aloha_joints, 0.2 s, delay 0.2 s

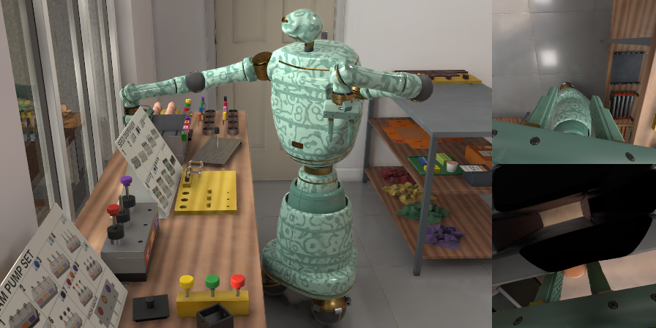R joints 75 53 -52 34 102 -107 -123, 533 -611 1, -2 2 -100, 73 68 0, 31. L joints 130 71 -102 103 -124 128 16, 459 402 227, 0 0 -100, 50 -87 0, 47. Torso joints 252. Base. Camera 1864 1317 807, -67 -64 -37, -69 73 0
[2.262, 1.245, -1.777, 1.800, -2.156, 2.237, 0.288, 0.43, 1.317, 0.923, -0.902, 0.593, 1.780, -1.862, -2.140, 0.28, 0.252, 0.000, 0.000, 0.000]

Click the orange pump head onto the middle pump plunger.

[2.262, 1.246, -1.777, 1.801, -2.156, 2.237, 0.287, 0.43, 1.325, 0.934, -0.898, 0.615, 1.792, -1.891, -2.117, 0.19, 0.252, 0.000, 0.000, 0.001]
